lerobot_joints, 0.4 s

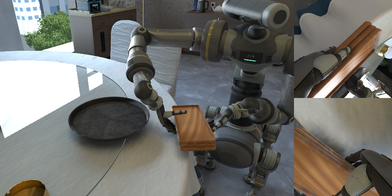R joints -44 120 52 100 -41 61 -100, 584 -184 41, -40 90 -20, 8 -18 -98, 81, tips 13 -10 103, 18 91 103, 4 94 104, -10 91 102, -24 88 86. L joints 20 4 -35 133 17 -47 148, 535 -99 68, 52 -77 38, -37 19 91, 41, tips 58 -73 73, 29 -122 80, 5 -132 82, -19 -125 78, -42 -104 69. Torso joints 118. Camera 1337 66 553, -78 -42 -46, -48 88 1
{"right_j1.pos": -43.8, "right_j2.pos": 119.8, "right_j3.pos": 52.2, "right_j4.pos": 100.3, "right_j5.pos": -41.0, "right_j6.pos": 60.6, "right_j7.pos": -100.1, "right_grip.pos": 100, "right_thumb_x.pos": 12.6, "right_thumb_y.pos": -10.4, "right_thumb_z.pos": 103.3, "right_index_x.pos": 17.5, "right_index_y.pos": 91.3, "right_index_z.pos": 103.4, "right_middle_x.pos": 4.1, "right_middle_y.pos": 94.2, "right_middle_z.pos": 104.2, "right_ring_x.pos": -10.5, "right_ring_y.pos": 90.7, "right_ring_z.pos": 102.1, "right_little_x.pos": -23.6, "right_little_y.pos": 87.9, "right_little_z.pos": 85.7, "left_j1.pos": 20.4, "left_j2.pos": 3.5, "left_j3.pos": -34.8, "left_j4.pos": 132.9, "left_j5.pos": 17.3, "left_j6.pos": -46.8, "left_j7.pos": 148.5, "left_grip.pos": 50, "left_thumb_x.pos": 58.3, "left_thumb_y.pos": -73.4, "left_thumb_z.pos": 73.0, "left_index_x.pos": 29.1, "left_index_y.pos": -121.6, "left_index_z.pos": 79.8, "left_middle_x.pos": 4.5, "left_middle_y.pos": -131.6, "left_middle_z.pos": 81.5, "left_ring_x.pos": -19.1, "left_ring_y.pos": -124.6, "left_ring_z.pos": 77.9, "left_little_x.pos": -41.8, "left_little_y.pos": -103.7, "left_little_z.pos": 68.9, "t1.pos": 117.9}

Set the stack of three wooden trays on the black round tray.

{"right_j1.pos": -37.1, "right_j2.pos": 112.2, "right_j3.pos": 54.3, "right_j4.pos": 100.9, "right_j5.pos": -41.1, "right_j6.pos": 68.0, "right_j7.pos": -94.6, "right_grip.pos": 100, "right_thumb_x.pos": 12.5, "right_thumb_y.pos": -10.3, "right_thumb_z.pos": 103.3, "right_index_x.pos": 17.6, "right_index_y.pos": 84.0, "right_index_z.pos": 105.5, "right_middle_x.pos": 3.1, "right_middle_y.pos": 90.1, "right_middle_z.pos": 105.2, "right_ring_x.pos": -10.5, "right_ring_y.pos": 89.9, "right_ring_z.pos": 102.3, "right_little_x.pos": -23.7, "right_little_y.pos": 87.8, "right_little_z.pos": 85.8, "left_j1.pos": 32.9, "left_j2.pos": -0.6, "left_j3.pos": -37.7, "left_j4.pos": 132.7, "left_j5.pos": 19.4, "left_j6.pos": -58.2, "left_j7.pos": 153.1, "left_grip.pos": 50, "left_thumb_x.pos": 57.6, "left_thumb_y.pos": -73.4, "left_thumb_z.pos": 72.9, "left_index_x.pos": 28.1, "left_index_y.pos": -120.5, "left_index_z.pos": 80.8, "left_middle_x.pos": 4.5, "left_middle_y.pos": -131.6, "left_middle_z.pos": 81.5, "left_ring_x.pos": -19.2, "left_ring_y.pos": -124.5, "left_ring_z.pos": 78.0, "left_little_x.pos": -41.6, "left_little_y.pos": -101.8, "left_little_z.pos": 70.6, "t1.pos": 118.3}
